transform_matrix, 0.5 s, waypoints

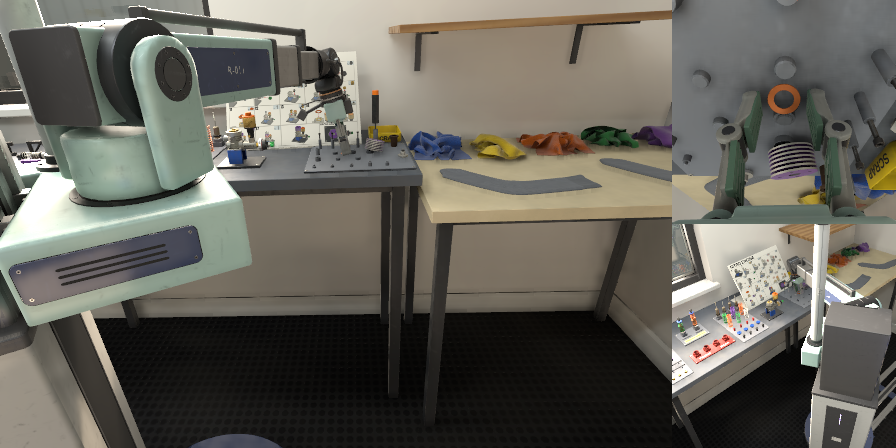R 571 423 875, 20 -10 -98, 44 90 0, 38. Base. Camera 68 -543 1161, 39 81 -44, 89 -45 -5
matrix: -0.877 0.437 0.198 0.571 0.426 0.900 -0.098 0.423 -0.221 -0.002 -0.975 0.875; gripper: 0.038
base: 0.000 0.000 0.000

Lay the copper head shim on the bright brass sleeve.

matrix: -0.878 0.438 0.196 0.571 0.427 0.899 -0.097 0.423 -0.218 -0.001 -0.976 0.874; gripper: 0.024
